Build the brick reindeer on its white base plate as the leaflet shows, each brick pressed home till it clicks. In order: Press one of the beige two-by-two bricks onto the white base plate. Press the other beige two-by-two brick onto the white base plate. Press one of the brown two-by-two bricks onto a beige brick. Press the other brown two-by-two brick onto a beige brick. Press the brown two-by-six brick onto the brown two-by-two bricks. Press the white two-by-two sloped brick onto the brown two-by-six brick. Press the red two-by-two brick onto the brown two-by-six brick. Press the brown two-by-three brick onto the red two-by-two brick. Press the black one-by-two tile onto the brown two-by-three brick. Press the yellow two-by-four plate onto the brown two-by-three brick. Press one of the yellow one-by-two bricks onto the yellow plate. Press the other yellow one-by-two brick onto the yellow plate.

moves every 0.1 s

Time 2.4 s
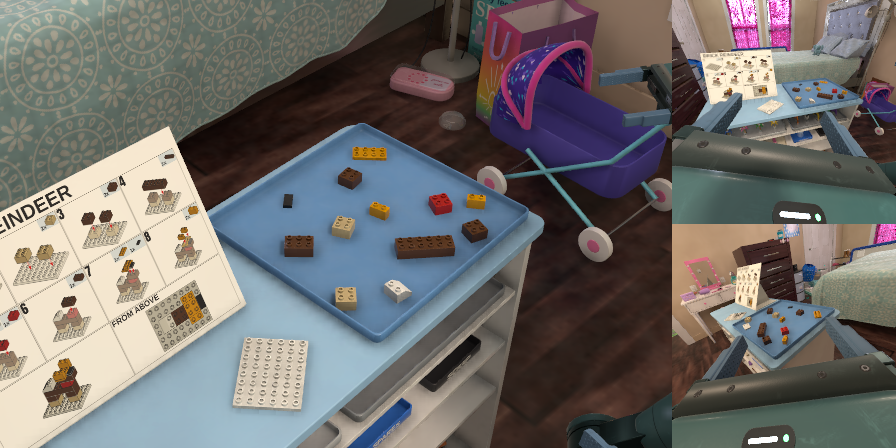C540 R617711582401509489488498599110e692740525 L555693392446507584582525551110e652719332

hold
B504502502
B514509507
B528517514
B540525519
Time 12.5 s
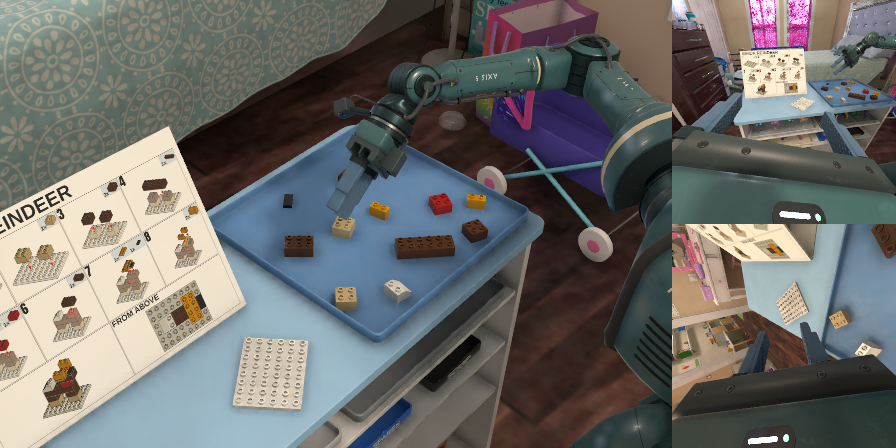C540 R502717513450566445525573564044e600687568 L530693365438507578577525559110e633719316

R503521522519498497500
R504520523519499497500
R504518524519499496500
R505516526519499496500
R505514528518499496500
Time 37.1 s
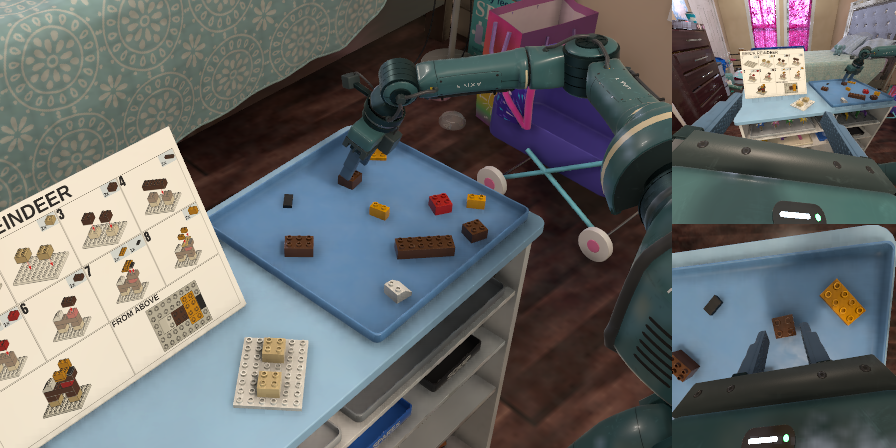C540 R510750584470593520556500583044e601687569 L530693365438507578577525559110e632719316

R495515503
R496512502
R498508501
R499505501
R499502501
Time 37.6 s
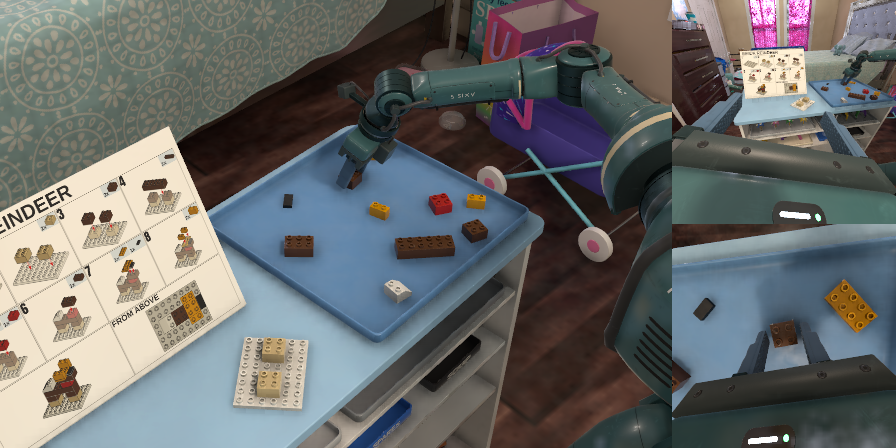C540 R509755585470593520556500583044e599691568 L530693365438507578577525559110e632719316

hold
hold
R500500500500501500460
R500500500500501500460
R500500500500500500460
R500500500500499500465
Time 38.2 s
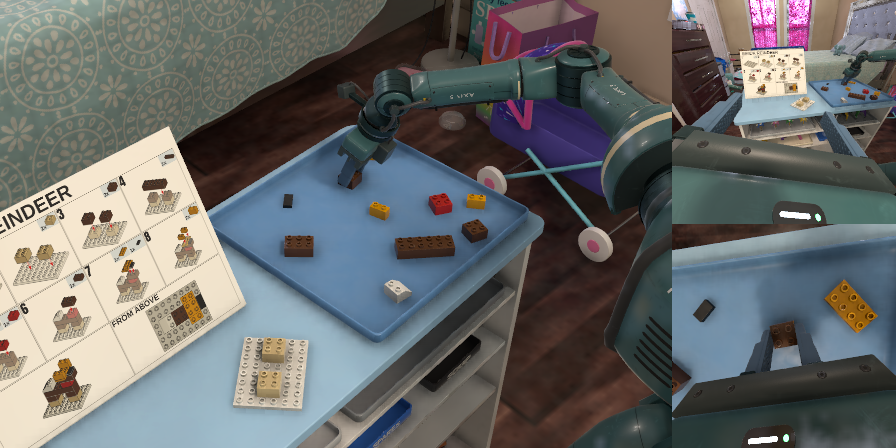C540 R509755585470593520557500582031e599691568 L530693365438507578577525559110e632719316

hold
hold
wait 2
R500493500
R500483499
R498469494500498500500
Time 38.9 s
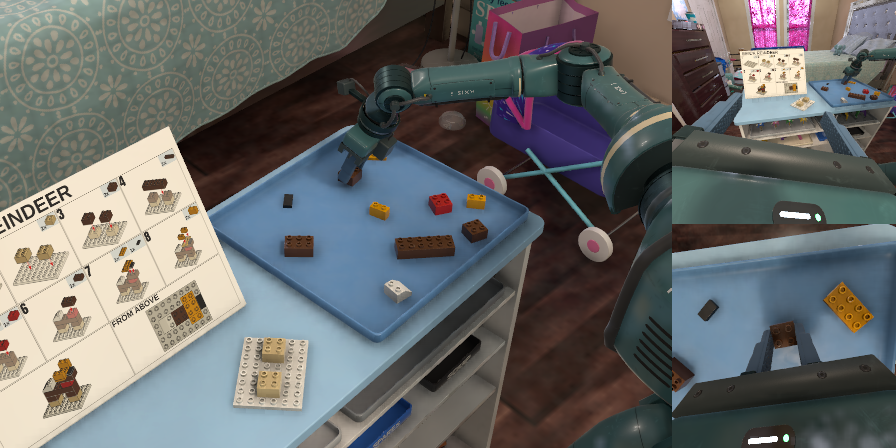C540 R509751585470593520556500583031e599690568 L530693365438507578577525559110e632719316

R497462487500496500500
R493468471500494500500
R489481455500493500500
R486493447500493500500
R486498445500493500500
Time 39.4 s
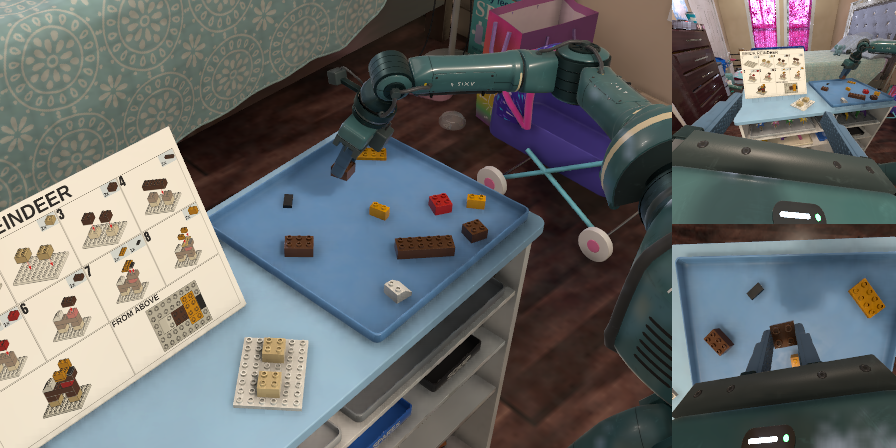C540 R504738568468593517548500588031e596691567 L530693365438507578577525559110e632719316

R486500445500493500500
R487501445500494500500
R487501445500494500500
R486500445500493500500
R486500445499493500500
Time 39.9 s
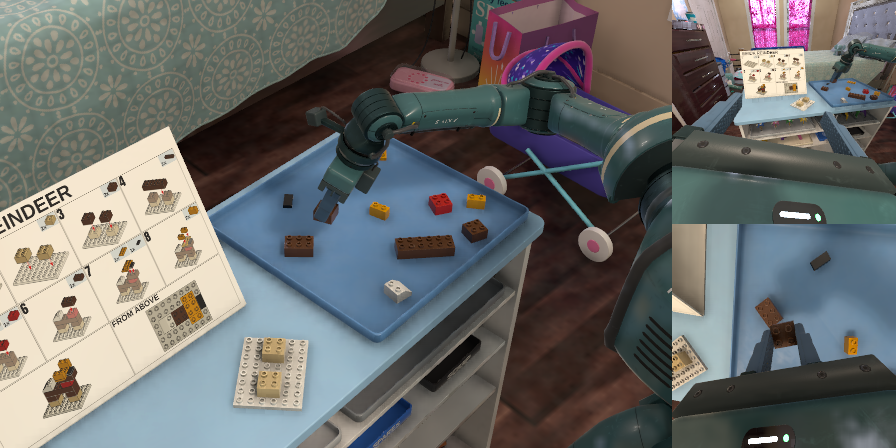C540 R497739539467593513537500593031e583702561 L530693365438507578577525559110e632719316

R486500445499494500500
R486500445500494501500
R486500445500494501500
R487501445500493500500
R487501445500493500500
